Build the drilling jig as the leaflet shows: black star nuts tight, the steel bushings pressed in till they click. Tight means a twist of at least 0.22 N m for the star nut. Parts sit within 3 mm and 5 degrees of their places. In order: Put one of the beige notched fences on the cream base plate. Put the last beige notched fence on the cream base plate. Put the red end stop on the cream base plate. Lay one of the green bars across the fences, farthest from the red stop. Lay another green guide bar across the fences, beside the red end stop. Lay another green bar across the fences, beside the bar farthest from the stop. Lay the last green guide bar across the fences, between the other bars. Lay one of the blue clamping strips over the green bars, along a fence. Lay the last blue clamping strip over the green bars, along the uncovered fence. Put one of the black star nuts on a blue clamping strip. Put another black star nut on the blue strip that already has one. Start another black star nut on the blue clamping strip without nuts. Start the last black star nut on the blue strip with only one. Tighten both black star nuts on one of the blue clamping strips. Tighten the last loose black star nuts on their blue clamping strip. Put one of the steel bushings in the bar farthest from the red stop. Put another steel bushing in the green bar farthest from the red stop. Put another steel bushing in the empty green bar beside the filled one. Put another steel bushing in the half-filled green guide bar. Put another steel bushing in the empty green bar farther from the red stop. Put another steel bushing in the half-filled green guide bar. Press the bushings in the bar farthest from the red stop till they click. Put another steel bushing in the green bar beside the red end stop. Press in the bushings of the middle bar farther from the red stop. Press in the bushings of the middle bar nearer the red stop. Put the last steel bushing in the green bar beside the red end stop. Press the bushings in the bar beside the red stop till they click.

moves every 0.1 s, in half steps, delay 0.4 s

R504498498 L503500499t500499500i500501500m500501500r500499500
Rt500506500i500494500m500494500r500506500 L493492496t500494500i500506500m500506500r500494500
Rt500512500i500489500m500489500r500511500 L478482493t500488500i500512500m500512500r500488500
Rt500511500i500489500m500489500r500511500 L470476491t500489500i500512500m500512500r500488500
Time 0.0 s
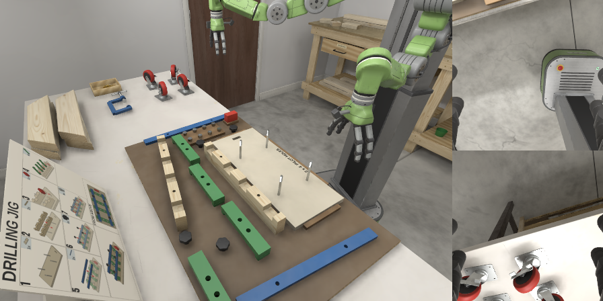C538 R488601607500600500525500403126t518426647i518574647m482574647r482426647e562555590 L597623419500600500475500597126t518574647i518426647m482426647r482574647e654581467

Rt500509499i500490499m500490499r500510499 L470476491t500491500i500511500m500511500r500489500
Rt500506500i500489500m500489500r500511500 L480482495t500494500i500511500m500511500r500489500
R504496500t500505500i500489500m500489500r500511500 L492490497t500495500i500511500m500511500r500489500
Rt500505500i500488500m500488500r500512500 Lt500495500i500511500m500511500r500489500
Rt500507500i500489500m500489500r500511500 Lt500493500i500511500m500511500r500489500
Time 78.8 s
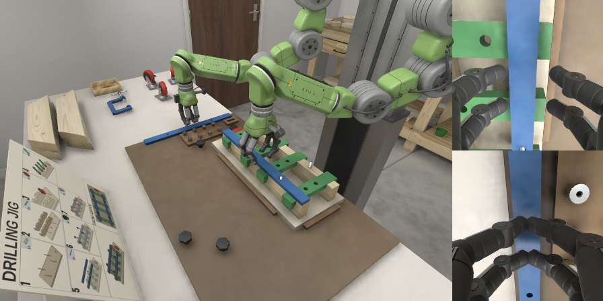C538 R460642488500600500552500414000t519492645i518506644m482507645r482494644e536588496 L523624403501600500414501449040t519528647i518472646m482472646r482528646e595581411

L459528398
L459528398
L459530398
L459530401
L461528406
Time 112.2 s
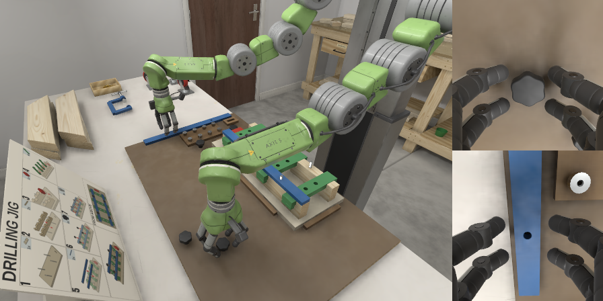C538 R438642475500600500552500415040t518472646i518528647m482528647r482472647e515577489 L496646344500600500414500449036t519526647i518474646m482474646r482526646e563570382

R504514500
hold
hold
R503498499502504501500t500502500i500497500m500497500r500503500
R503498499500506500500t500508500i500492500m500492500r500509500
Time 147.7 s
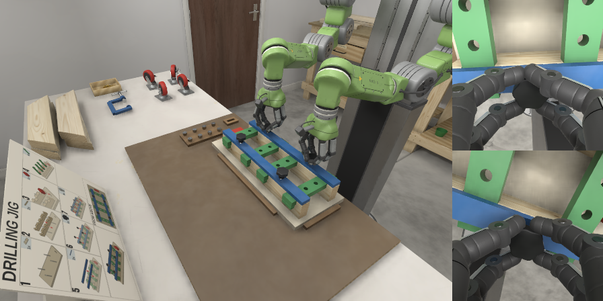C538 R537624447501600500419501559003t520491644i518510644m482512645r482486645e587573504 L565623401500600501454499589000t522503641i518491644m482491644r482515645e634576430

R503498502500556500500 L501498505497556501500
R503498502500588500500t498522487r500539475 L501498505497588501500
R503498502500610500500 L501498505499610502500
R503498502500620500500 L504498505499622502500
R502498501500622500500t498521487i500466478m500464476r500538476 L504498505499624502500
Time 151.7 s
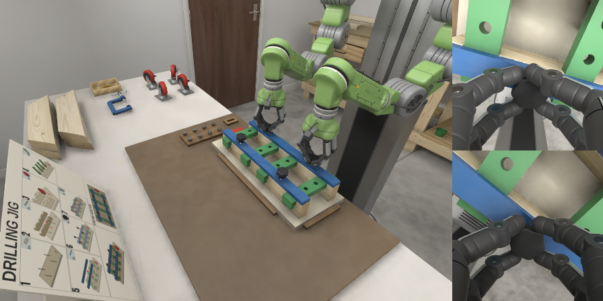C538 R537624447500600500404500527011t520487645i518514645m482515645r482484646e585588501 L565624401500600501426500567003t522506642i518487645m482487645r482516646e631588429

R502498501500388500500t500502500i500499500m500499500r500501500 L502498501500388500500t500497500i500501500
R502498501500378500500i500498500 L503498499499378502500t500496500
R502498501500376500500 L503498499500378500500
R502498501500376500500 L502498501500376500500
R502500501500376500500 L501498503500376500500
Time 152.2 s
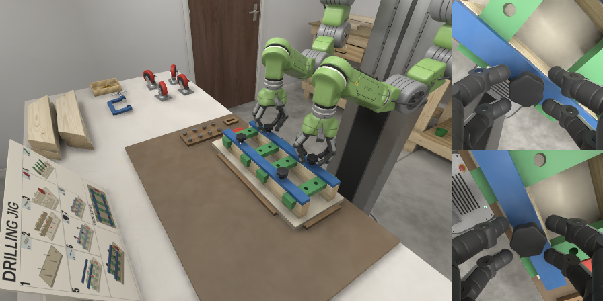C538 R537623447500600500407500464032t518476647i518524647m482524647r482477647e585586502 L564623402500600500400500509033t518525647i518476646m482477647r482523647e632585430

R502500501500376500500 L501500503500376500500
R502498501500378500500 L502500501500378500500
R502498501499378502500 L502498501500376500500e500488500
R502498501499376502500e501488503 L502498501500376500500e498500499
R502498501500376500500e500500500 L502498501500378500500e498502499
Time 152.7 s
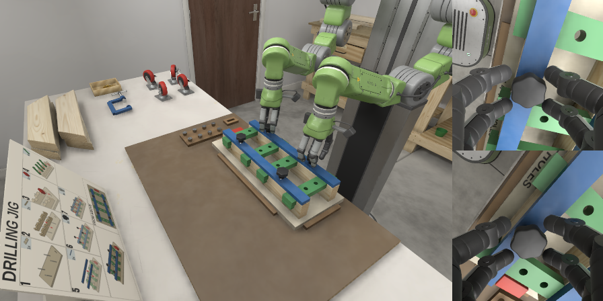C538 R537624447500600500492500400030t518477647i518523647m482523646r482478647e586581503 L564623402500600500448500415030t518523647i518477646m482477647r482523646e634578430

R501500503500376500500e498504496 L502500501500376500500e498500499
R502500501500376500500 L502498501500376500500e498500499
R502498501500376500500e500488500 L502498501500376500500e498500499
R502498501499376502500e498498499 L502500501500376500500e498498499
R502500501499376502500e500508500 L503500502500376500500e498500499
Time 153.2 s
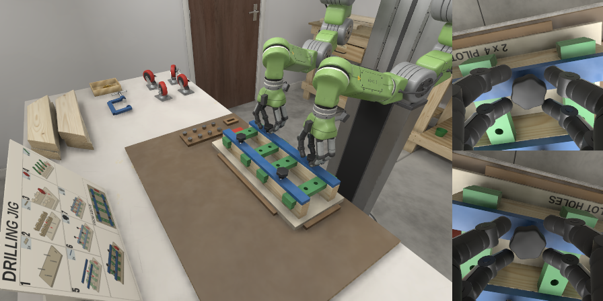C538 R537623447501600500585499448030t518477647i518523647m482523646r482478647e586578504 L564623402500600500553500415030t518523647i518477646m482477647r482523646e634577431

R502500501500376500500e500506500 L502498501500376500500e498502499
R502498501500376500500e498504496 L502498501500376500500e498502499
R501498503500376500500e498504499 L502498501500376500500e498500499
R502498501499378502500e498504499 L501498503500376500500e500500500
R502498501499376502500e498502499 L501500503500376500500e500500500
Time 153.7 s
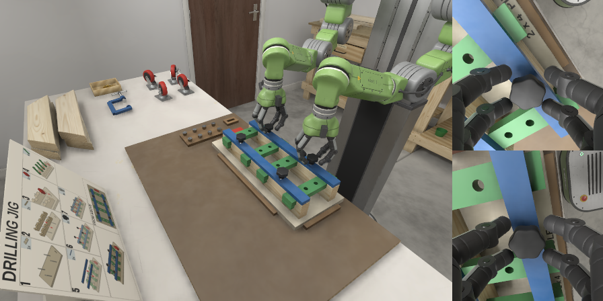C538 R537624447500600500584500554030t518477647i518523647m482523646r482478647e587578504 L565623402500600500599500510030t518523647i518477646m482477647r482523646e634577431

R503498502500376500500e500502500 L502500501500376500500e500500500
R503498502500376500500e497500498 L503498502500376500500e500500500
R502498501500376500500e500500500 L502498501500376500500e500502500
R500498500499376502500 L502498501500376500500
R501500503500384500500 L502500501500384500500e500498500
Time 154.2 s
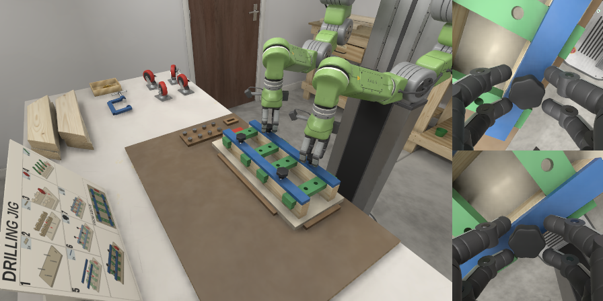C538 R537623447500600500489500599030t518477647i518523647m482523646r482478647e587578504 L564623402500600500534500594030t518523647i518477646m482477647r482523646e634576430

R502500504500426500500 L502498501498426499500
R502500501500470500500 L502498501497470501500
hold
R502498501e502486501 Le500504500
hold
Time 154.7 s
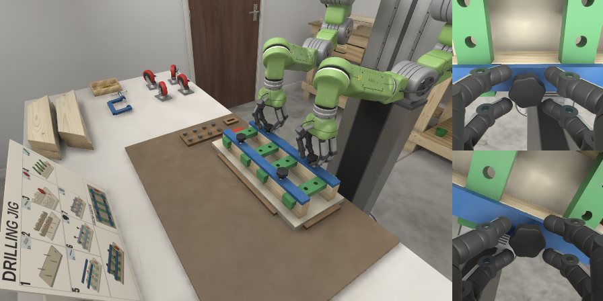C538 R537623447500600500411500546030t518477647i518523647m482523646r482478647e587576504 L565624402500600500441500581030t518523647i518477646m482477647r482523646e635576431

hold
R501500503500504500500t500503500i500497500m500498500r500503500 L502498501502504501500t500497500i500502500m500503500r500498500
R501498503498506499500t500506500i500491500m500492500r500508500 L500496500503506499500t500491500i500508500m500508500r500492500
R502498501498510499500i500490500m500490500r500505500 L500498500501510498500t500497499i500504499m500504499r500496499
R502500501500518500500t500506500i500494500m500495500r500505500 L501498503500518500500t500487495i500519493m500519493r500481493
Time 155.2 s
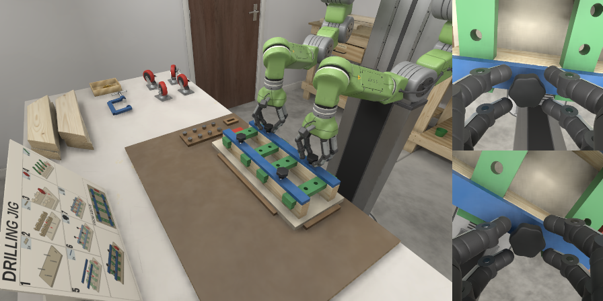C538 R537623447500600500410500544030t518477647i518523647m482523646r482478647e587574504 L565623402500600500439500580030t518523647i518477646m482477647r482523646e635576431

R502500501500538500500t500501500i500500499m500495500r500505500 L501498503499538502500t500496500i500503500m500504500r500497500
R503500502500564500500t500510496i500486494m500488495r500513495 L502498501500564500500t500502501i500499501m500499501r500502501
R502498501500592500500t500518492i500475488m500476489r500523489 L502498501500592500500t500491496i500515494m500516493r500485494
R502498501500612500500t500524488i500466482m500470483r500529483e496508495 L502500501500612500500t500479488i500532481m500532481r500468482e492526498
R502498501500622500500t500525487i500464479m500469481r500531482 L501500503500622500500t500472483i500540474m500539474r500461474
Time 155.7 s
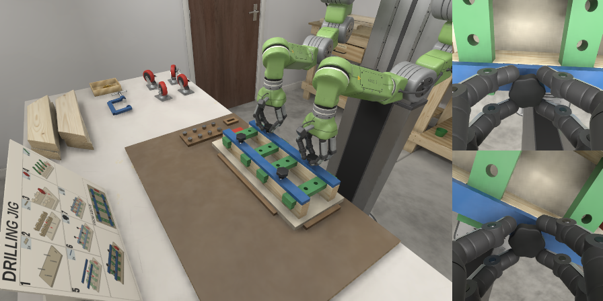C538 R537623447500600500418500558017t518483647i518516647m482515647r482484647e587575504 L564623402500600501453499588013t518514645i518485645m482485645r482514645e634577430

R502498501500624500500t499526485i500463477m500467479r500534479 L501498503500624500500t499474485i500537476m500537476r500463476
R500496500500624500500t499526485i500462476m500467479r500534478 L501498503500624500500t499476486e498502499
R501496503500624500500i500463477r500533479e494510494 L501498503500624500500m500535477e500494500
R501496503500624500500t499525486m500468479 L501498503500624500500
R501496503500624500500 L501498503500626500500e500498500
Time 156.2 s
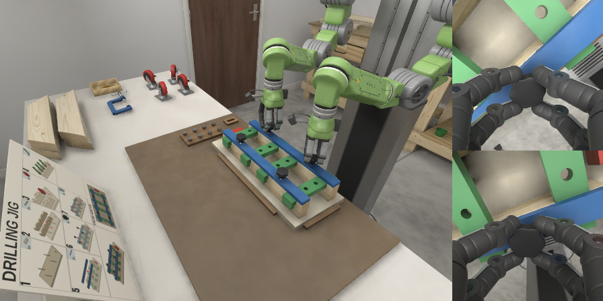C538 R537624447500600500502500600011t519487646i518513646m482510645r482489645e587579504 L564623402501600500546500589007t520511644i518488644m482489644r482512644e633582430

R501496503500624500500e496512495 L501498503500624500500e500492500
R500496504500624500500e495504497 L502498504500624500500e498490499
R500496504500624500500e497500498 L502498504500624500500e500494500
R500496504500624500500e500496500 L502498504500624500500
R501496505500624500500 L502498504500624500500
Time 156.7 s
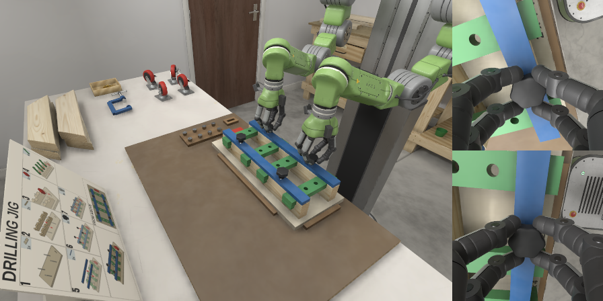C538 R537624447500600500590500543010t520487645i518513646m482510645r482489645e586583503 L564623402500600500600500497007t520511644i518488644m482489644r482512644e633581430

R501496505500624500500m501469480e498500499 L502498501500624500500e497508498
R501496505500624500500e500496500 L502498501500624500500e498500499
R501496505500624500500e500496500 L502498501500624500500e498498499
R503496507500624500500e500500500 L502498501500624500500e498500499
R504496505500624500500e502496501 L502498501500622500500
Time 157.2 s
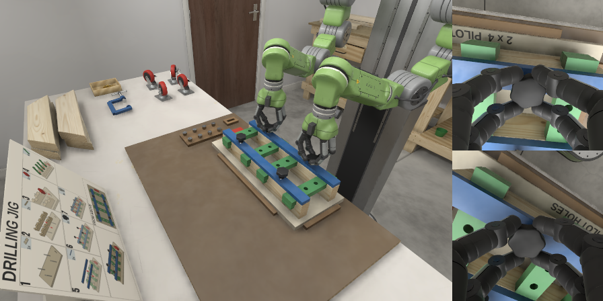C538 R537624446500600500578500437010t520487645i518513646m482510645r482489645e586584503 L564624402500600500541500409007t520511644i518488644m482489644r482512644e633582430

R504496505500624500500t498524487i501464477m501469480r501532480e500498500 L502498501499624502500e498500499
R504496505500624500500e500500500 L501498503499624502500e500494500
R505496503500624500500e502498501 L501498503499624502500t498477487i501536476m501535477r501464476
R505496503500624500500t498523487i501464478m501470481r501531481 L501498503500624500500i501536477m501535477r501464476e497502498
R503496502500624500500i501464478m501470481r501531481 L501498503500624500500i501536477m501535477r501464476
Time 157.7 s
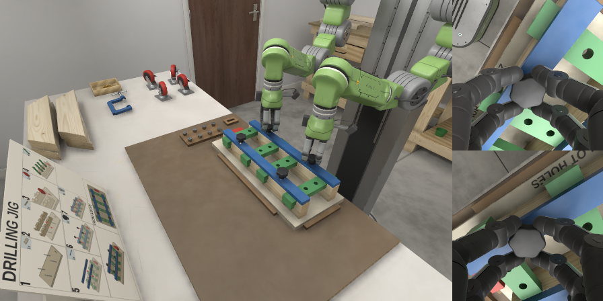C538 R537624447500600500479500402010t520487645i518513646m482510645r482489645e586583503 L564624402500600500437500422007t520510644i518488644m482489644r482512644e633583430

R503496502500624500500i501464478m501469481r501531481e496516495 L501498503500624500500i501536476m501535477r501464476e495502497
R503496502500624500500t498524487i501464478m501469481r501532481 L501498503499624502500i501536476m501535477r501464476
R502498504500614500500i501464477m501469480r501532480 L501498503500616500500t497478487i502537476m502535477r502464476
R501496503500574500500i501464477m501469480r501532480 L501498503500576500500i502537476m502535477r502464476
Ri501464478m501469481r501532481 Li502536476m502535477r502464476
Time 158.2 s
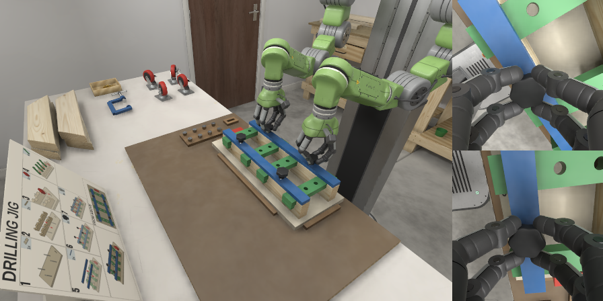C538 R537624447500600500403500476010t519487645i518513646m482510645r482489645e585586502 L564624402500600500402500522007t520510644i518488644m482489644r482512644e633583430

Rt498521488i502467480m502473483r502529483 Lt498477487i502536476m502535477r502464476
R501496503500500500500t498516492i502474486m502480489r502522489 L501498503500500500500i502536476m502535477r502464476
Ri502474486m502480489r502522489 Li502536476m502535477r502464476
Rt499513494i501479490m501484492r501517492 Lt499482491i502529484m502528484r502472484
R502498501500498500500t500505498i501492497m501494497r501506497 L501498503500496500500t499494497i501511496m501510496r501489496
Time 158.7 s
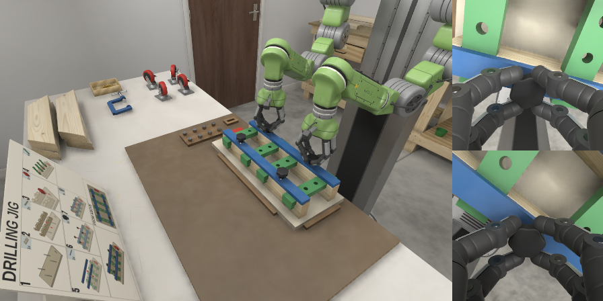C538 R537624447500600500405500531011t519487645i518513646m482510645r482489645e585588502 L564624402500600500429500570007t519511644i518488644m482489644r482512644e631588429

R503498499500494500500t500500499i500501500m500499500r500500499 L501498503500494500500t500501500i500500501m500500501r500500501
R503498499500490500500t500499500m500501500r500500499 L501498503500490500500t500501500i500499500m500499500r500501500
R503498499500484500500t500499500i500501500m500501500r500499500 L502500501500484500500t500501499i500499499m500500499r500501499
R503498499500462500500t500498500i500501500m500502500r500499500 L502500501500462500500t499502500i500499499m500499499r500502499
R503500499500436500500t499494500i500505500m500507500r500494500 L502500501500436500500t499504500i500497499m500498499r500504500
R503500499500408500500t499492500i500506499m500509500r500493500 L502498501500408500500m500498499r500504500
